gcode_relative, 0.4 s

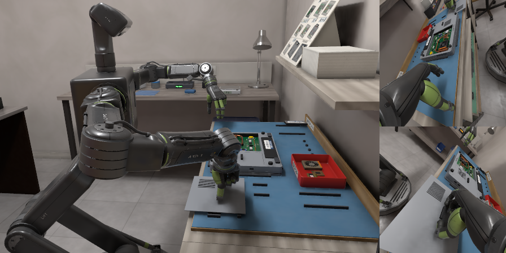R 355 -286 18, 0 -1 -100, 24 97 -1, 27, tips 16 17 106, 16 76 107, 6 44 74, -10 40 66, -22 39 60. L 447 348 82, 0 1 -100, -35 94 1, 86, tips 15 3 125, 24 -98 126, 6 -97 125, -10 -40 66, -22 -39 60. Base. Camera 206 -1072 485, 8 95 -31, 100 -9 -3

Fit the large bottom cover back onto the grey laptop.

T1 G91 G1 X-0.3 Y0.4 Z0.3 A-0.2 B0.0 C-0.2 S19.0
T1 M100 (thumb) 1.0 5.2 0.3
T1 M100 (index) 1.8 -9.0 -0.6
T2 G91 G1 X0.3 Y0.2 Z-0.2 A0.0 B0.0 C0.0 S86.0
